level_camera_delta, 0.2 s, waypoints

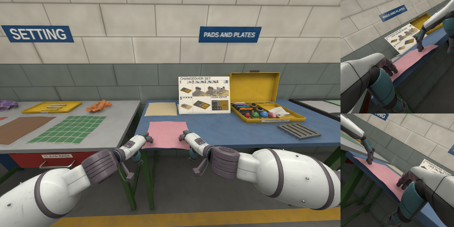R 86 462 451, -19 86 47, -33 -51 80, 93, tips 21 1 153, 30 115 154, 6 115 155. L -130 463 435, 19 86 48, -32 51 -79, 93, tips 21 -1 153, 29 -114 154, 6 -115 155. Base. Camera 1301, 0 48 88, 100 0 0

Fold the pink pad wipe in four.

R499502495499500500498t500500500i500498501m499498501 L500503492499500500485t500500500i500502500m501506500 B500500500
